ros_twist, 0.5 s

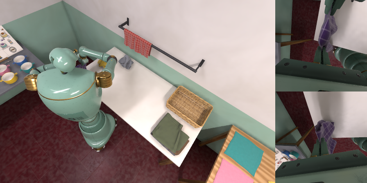R 482 47 176, 9 33 -94, -68 -67 -30, 3. L 401 127 174, 32 9 -94, -68 -67 -30, 3. Base. Camera -544 -381 1288, 50 -10 -86, -9 -99 6

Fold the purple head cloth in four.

right_twist: {linear: {x: 0.044, y: 0.075, z: -0.007}, angular: {x: 0.19, y: -0.20, z: 0.01}}
right_gripper: {position: 0.001}
left_twist: {linear: {x: 0.042, y: 0.075, z: -0.008}, angular: {x: 0.20, y: -0.20, z: 0.00}}
left_gripper: {position: 0.001}
cmd_vel: {linear: {x: 0.000, y: 0.000}, angular: {z: 0.000}}
